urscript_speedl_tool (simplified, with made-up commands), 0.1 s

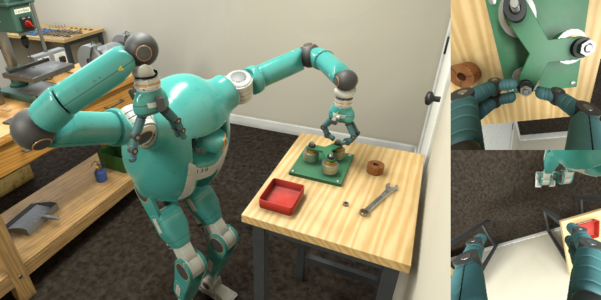R -191 430 789, 0 100 0, 68 0 73, 126, tips 0 -75 146, 12 74 147, -12 74 147. L 376 657 1158, -1 100 1, -79 -1 61, 26, tips 0 22 129, 12 -20 130, -12 -22 130. Base. Camera 1591, -3 50 87, 100 5 0

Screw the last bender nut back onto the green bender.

right: speedl(in_tool([0.000, 0.000, 0.000, 0.00, 0.00, 0.00]), a=5)
right: rq_move(0)
right: set_thumb([0.000, 0.000, 0.000])
right: set_index([0.000, 0.000, 0.000])
right: set_middle([0.000, 0.000, 0.000])
left: speedl(in_tool([0.001, 0.001, -0.039, 0.00, 0.00, 0.00]), a=5)
left: rq_move(204)
left: set_thumb([0.000, -0.008, 0.009])
left: set_index([0.000, 0.000, 0.000])
left: set_middle([0.000, 0.000, 0.000])
set_base([0.000, 0.000, 0.00])
